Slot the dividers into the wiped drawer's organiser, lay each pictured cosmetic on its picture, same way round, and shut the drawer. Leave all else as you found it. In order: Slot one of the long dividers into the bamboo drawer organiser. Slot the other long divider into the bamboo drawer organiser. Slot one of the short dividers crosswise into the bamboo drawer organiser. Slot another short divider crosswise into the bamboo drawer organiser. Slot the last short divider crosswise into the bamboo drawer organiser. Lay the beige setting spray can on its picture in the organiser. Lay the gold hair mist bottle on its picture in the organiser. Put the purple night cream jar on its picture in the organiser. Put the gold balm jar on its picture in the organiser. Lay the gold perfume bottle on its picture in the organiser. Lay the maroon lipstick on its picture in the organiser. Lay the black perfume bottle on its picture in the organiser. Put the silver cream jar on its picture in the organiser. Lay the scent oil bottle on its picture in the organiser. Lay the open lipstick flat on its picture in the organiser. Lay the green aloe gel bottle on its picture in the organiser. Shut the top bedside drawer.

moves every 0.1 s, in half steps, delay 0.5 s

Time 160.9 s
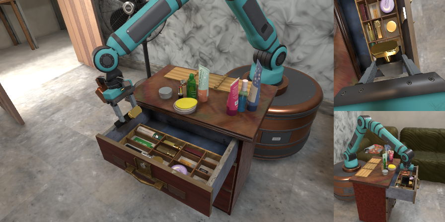C536 R450626413520597487445500417068

R500510500
hold
R502498499501500502500
hold
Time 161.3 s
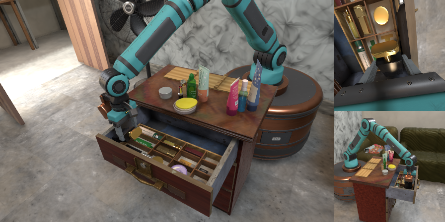C536 R447646406503600499444500417068

hold
hold
R501496502
hold
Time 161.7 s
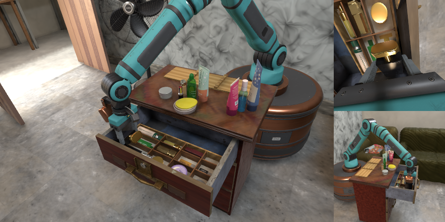C536 R447648406500600500444500417068

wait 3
R501496502
hold
hold
R503508501
R506522498
R506540498
R504548499
R503548501
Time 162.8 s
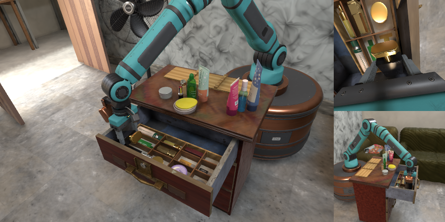C536 R447648406500600500444500417068

R502544499
R503538498
R507534496
R508528497
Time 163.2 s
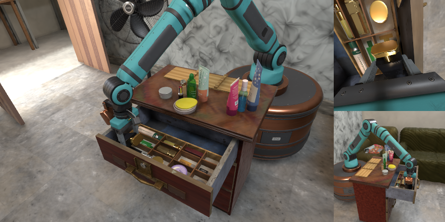C536 R448653406500600500444500417068

R508522497
hold
hold
hold
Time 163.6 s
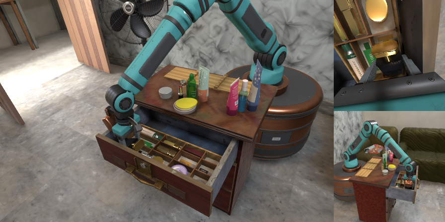C536 R448660406500600500444500417068

hold
R500500500500500500510
R500500500500500500508
hold
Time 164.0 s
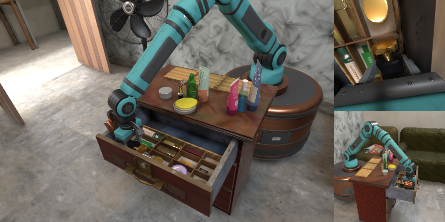C536 R449664405500600500444500417068

hold
R503490501
R503480501
R503472501
R501470502
